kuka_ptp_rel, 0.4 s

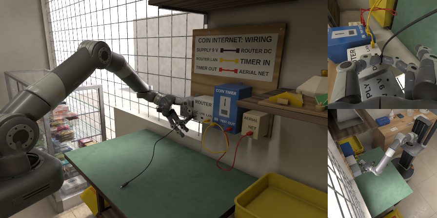R joints -4 53 3 74 -101 86 -75, 783 -182 1034, 19 -89 -41, 4 42 -91, 4, tips 0 -17 158, 30 94 176, 0 10 162, -30 94 176. Torso joints 762. Camera -170 -693 1384, 79 55 -27, 58 -82 0

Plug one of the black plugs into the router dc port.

PTP_REL {A1 0.14, A2 1.24, A3 -0.15, A4 -2.42, A5 0.31, A6 -0.26, A7 -1.41}
GRIP(0.3)
